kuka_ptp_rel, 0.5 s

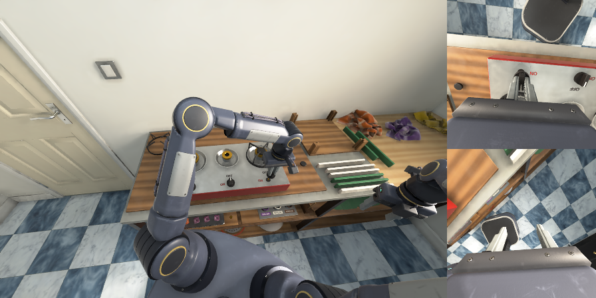R joints -8 12 -37 101 -12 61 -13, 384 -410 1024, 0 0 -100, -17 -99 0, 64. L joints -19 50 27 83 -38 70 -95, 452 -59 990, -1 0 -100, -43 90 0, 11. Torso joints 535. Base. Head 19 48. Camera 47 24 1546, 63 22 -75, 33 -95 0

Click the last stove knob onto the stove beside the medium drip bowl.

L: PTP_REL {A1 0.29, A2 2.18, A3 -1.43, A4 1.28, A5 -2.02, A6 -3.56, A7 0.68}
L: GRIP(0.1)
